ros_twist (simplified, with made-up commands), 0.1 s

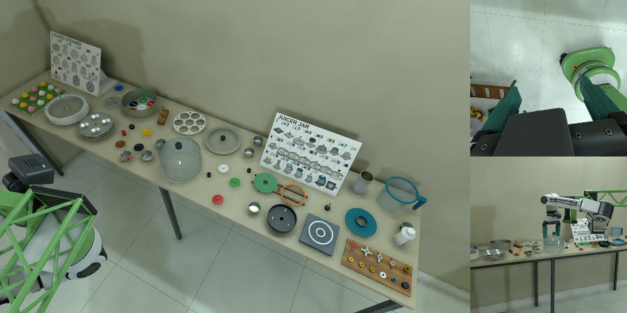R 409 361 1110, 0 0 -100, 0 -100 0, 94. Base. Camera 148 -463 1977, 61 7 -79, 17 -98 4

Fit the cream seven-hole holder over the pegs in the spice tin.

twist: {linear: {x: 0.000, y: 0.000, z: 0.000}, angular: {x: 0.00, y: 0.00, z: 0.00}}
gripper: {position: 0.094}
cmd_vel: {linear: {x: 0.186, y: 0.074}, angular: {z: -0.12}}
